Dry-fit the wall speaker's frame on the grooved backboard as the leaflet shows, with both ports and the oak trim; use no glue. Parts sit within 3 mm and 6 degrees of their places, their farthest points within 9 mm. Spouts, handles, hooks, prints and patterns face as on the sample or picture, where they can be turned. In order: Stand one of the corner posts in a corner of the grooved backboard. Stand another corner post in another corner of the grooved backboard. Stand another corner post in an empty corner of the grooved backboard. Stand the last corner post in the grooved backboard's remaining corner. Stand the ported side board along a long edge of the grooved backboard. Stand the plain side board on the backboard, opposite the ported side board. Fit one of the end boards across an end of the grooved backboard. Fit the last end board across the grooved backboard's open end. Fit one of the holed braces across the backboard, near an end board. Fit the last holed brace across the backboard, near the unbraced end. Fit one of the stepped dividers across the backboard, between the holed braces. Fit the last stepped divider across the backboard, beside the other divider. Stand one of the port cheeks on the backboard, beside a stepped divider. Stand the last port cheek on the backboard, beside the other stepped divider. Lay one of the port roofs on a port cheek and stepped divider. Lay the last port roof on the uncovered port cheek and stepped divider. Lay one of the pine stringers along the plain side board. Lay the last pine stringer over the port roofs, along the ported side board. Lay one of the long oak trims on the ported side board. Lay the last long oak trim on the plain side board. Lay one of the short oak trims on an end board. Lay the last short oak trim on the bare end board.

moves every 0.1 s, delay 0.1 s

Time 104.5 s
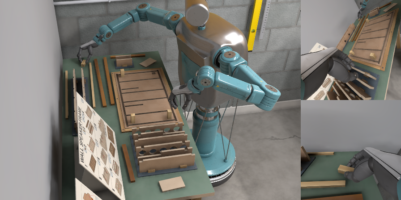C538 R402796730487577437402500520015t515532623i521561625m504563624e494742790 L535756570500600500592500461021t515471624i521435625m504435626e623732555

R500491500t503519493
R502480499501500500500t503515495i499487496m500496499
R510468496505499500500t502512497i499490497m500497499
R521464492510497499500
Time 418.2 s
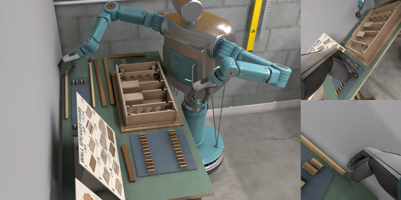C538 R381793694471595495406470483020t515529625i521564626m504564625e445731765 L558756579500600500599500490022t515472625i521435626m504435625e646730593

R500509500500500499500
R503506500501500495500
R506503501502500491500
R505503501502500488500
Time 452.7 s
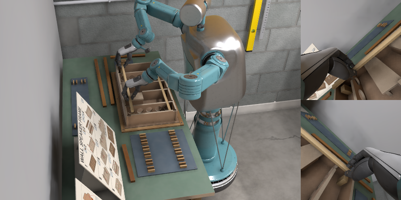C538 R463776686480598496403480483006t515535624i522555625m504556625e491718764 L477776612481598498597519517005t515462624i520442625m503442625e542717552

hold
R500503499 L500503499
R500506499 L500506499
R500508499 L500508499
R500508500 L500508500
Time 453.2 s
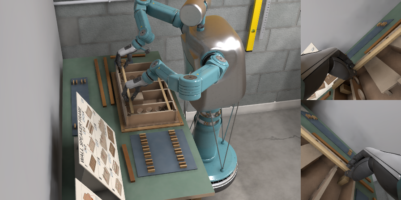C538 R463778686480598496403480483006t515535624i522555625m503556625e490719764 L477778612481598498597519517005t515462624i520442625m503442625e541718552

R500506500 L500507500
R500504500 L500505500
R502502500 L502502500
R503502501t506533484i498478489m501487494 L503501501
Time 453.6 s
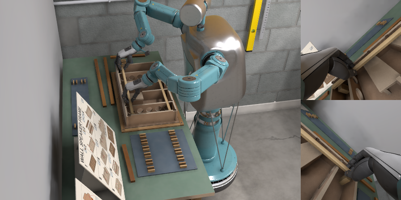C538 R463780686480598496403480483006t515535624i522555625m504556625e490720763 L477780612481598498597520517005t515462624i520442625m503442625e541720552

R502501500500500498500 L502502501500500498500
R500502500501500496500 L500502500501500496500
R499502500501500494500 L499502500501500494500e499494501
R499502500501500493500e501494499 L499502500501500493500
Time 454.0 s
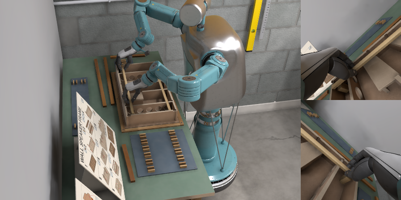C538 R463780686484599497403483483006t515535624i521556625m503556626e490720763 L477780612484599498597516517005t516462624i520442625m503441625e541719552

R498502500501500492500 L498502500501500492500
R498501500501500493500 L498501499502500493500
L499501500501500496500
hold
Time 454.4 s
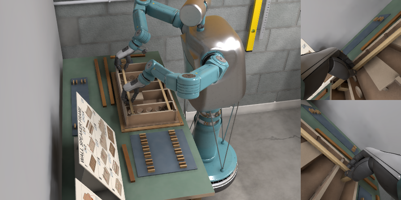C538 R463781686494600498402493482006t515535624i520555625m503556626e490718763 L477781612494600500598506517005t516462624i520442625m503442625e540717554

R500500500500501499500 L500501500
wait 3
R500500500500500500500t504526490i499483493m502490495 L500500500t501475489i500517493m501510495
R500499500t501509497i500494498m501496498 Lt500491497i500506498m500504499
R501499500t500499500i501500500m500501500 L501499500t500501500i499500500m500499500
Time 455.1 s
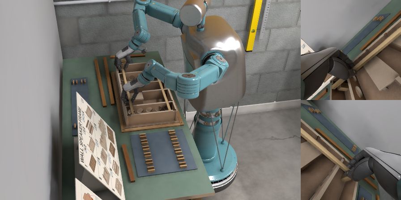C538 R463781686494600499402494483006t515535624i519556625m503556626e490718763 L477781612494600500598506517006t515463624i521442625m503441625e540717554

Rt500499500i501501500m499501500 Lt500501500i499499500
Rt500499500i500502500m499502500 Lt500501500i500498500m500498500
Rt500498500m500502500 Lt500502500i500498500m500498500
Rt500497499i500503499m500504499 Lt500503499i500497499m500497499
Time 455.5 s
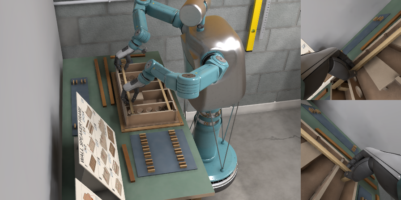C538 R463780686494600499402494483011t515532624i521558626m502558626e490718763 L477780612494600500598506517011t515465624i521439626m503439626e540717554

Ri500503499 Lm500497499
Rt500499500i500502500 Lt500501500i500499500m500497500
Rm500503501 Li500502500
hold
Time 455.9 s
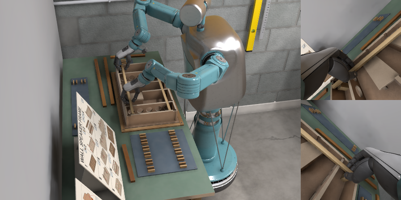C538 R464780686494600499402494483016t514530624i521561625m503561624e490718763 L477780612494600500598506517015t515467624i520437625m503437625e540717554

hold
R499495500 L499496500
R499491500m499503502 L499492500
R499492500500500498500m500502501 L499492500500500498500t500501500m500500501
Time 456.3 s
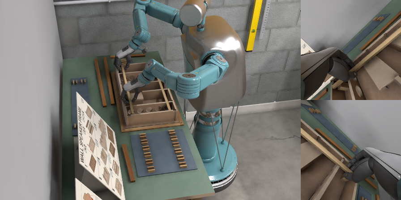C538 R463779686494600499402494483017t514530624i521561625m503562625e490717763 L477779612494600500598506517015t515467624i520439625m503436625e540716554

R500496500501500497500t501501500m501500500 L498494500500500497500i500499500m500502500
R499498500501500496500i500501500 L497497500500500496500m501502500
R499499499501500496500m501499499 L497499500500500496500t500501500
hold
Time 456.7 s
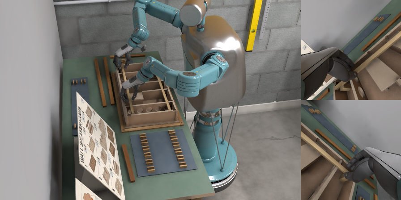C538 R463777686499600500401499483017t515531624i521562625m503563626e490716763 L476777612499600500599501517015t515468624i520438625m504437625e539715555

Li501500501
hold
Rt500503500i500496500m500495500 Lt500495500i500504500m500505500
Li500506500
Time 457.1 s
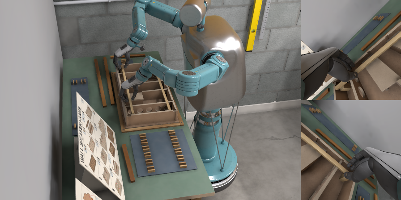C538 R463777686500600500401500483015t515532624i521561625m504561625e490716763 L476777612500600500599500517014t515468624i521439626m504439626e539715555

Rt500503500i500495500m500495500 Li500506500m500505500
Rt500503501i500495500m500495500 Lt500496500i500506500m500506500
Ri500495500m500495500 Lt500496500i500506500m500505500
Rt500504500i500495500m500495500 Lt500496500i500505500m500506500
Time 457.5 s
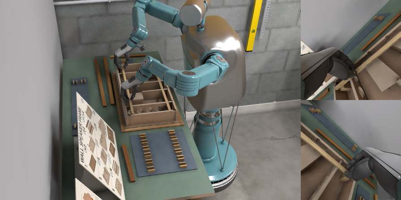C538 R463777686500600500401500483005t515535625i521555626m504554625e490716763 L476777612500600500599500517001t515462624i521446626m504446626e539715555

Rt500506500i500495500m500496500 Lt500496500
Rt500506500 Lt500498500i500503499m500501499
R500502500t500505500 L500502500t501491497i499508497m500504498
R500505500t500508497i500494498m501497499 L500505500t502479491i498514493m500507496
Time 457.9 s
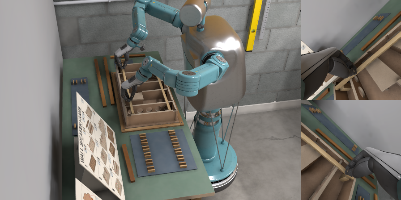C538 R463777686500600500401500483000t515540625i521552626m504551625e490716763 L476777612500600500599500517000t515459624i521450626m504450625e539715555

R500507500t501515494i499489496m501495498 L500507500t502485494i499510496m500505498
R500506500t501510496i499492497m500497498 L500507500t502495498i500507498m500501500
R500505500t501503499i500496499m500500499 L500507500i501507498
R500505500t501502499i500498499m500501500 L500506500
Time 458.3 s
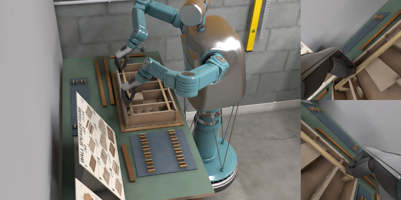C538 R463780686500600500401500483000t514541624i521550625m504548624e490718763 L476780612500600500599500517000t515459624i521450625m504452624e539716555

R500505500t501508497i500495498m500499500
Rt503522490i498486493m500495497 L501505500t501492498i499506498
Rt505534482i498479488m501491495 Lt501491497i499507497
Rt505535481i495477488m501490495 Lt502490497
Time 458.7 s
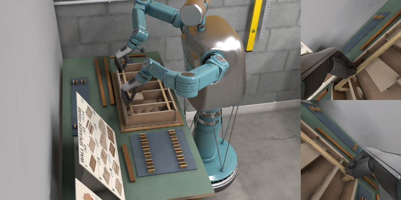C538 R463780686499600500401499484000t515541624i525549625m505545622e490718763 L476780612499600500599501517000t514459624i521451625m504453624e539716555

Ri494477488 Lt502489497i499508497m500501500
Ri496475487 Lt502488496i499509497
Lt502487495i499510496
Lt502486495m501502499
Li498511495
R500503501t505532483i497476488 L500504500t502485494
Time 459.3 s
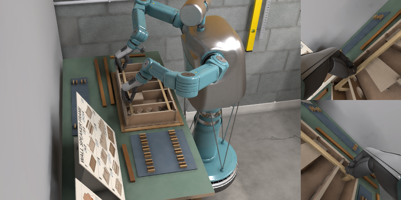C538 R463780686499600500401499484000t514542624i521549625m505544622e490718763 L476780612499600500598501517000t515459624i522450625m504453624e539716555

R500501501t504523489i498487494m500499499 L500502500t502491496i498506497m500498500
R500499501t502505497i499500498m499509501 L500500500t501502499i500493501m499491501
R500498501t501491500i501509500m499516503 L500499499t501509500i500489500m499487501
R499498500t501489501i502509500m499513502 L500498499t500510501i500488501e501495502
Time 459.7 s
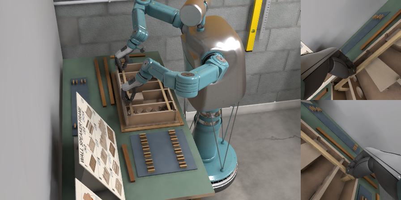C538 R463780686500600500401500483000t514543623i519552625m505549623e490718763 L476780612500600500599500517000t515459623i521448625m504447624e539716555

R499496500i501509501m500509502 L500495500i500492500m500493501
R500494500i501505500 L500493500i500497500
hold
Ri500501500
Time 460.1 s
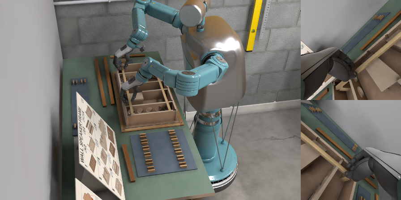C538 R463778686500600500401500483014t515532624i521561625m504561625e490717763 L476778612500600500599500517015t515468624i521438626m504438625e539714555

R500500500 L500500500i500501500
hold
hold
R496494502 L495495505t500505500i500495500m500495500
R490490506500499500500t500497500i500502500m500503500e505493508 L489490511t500507500i500493500m500493500
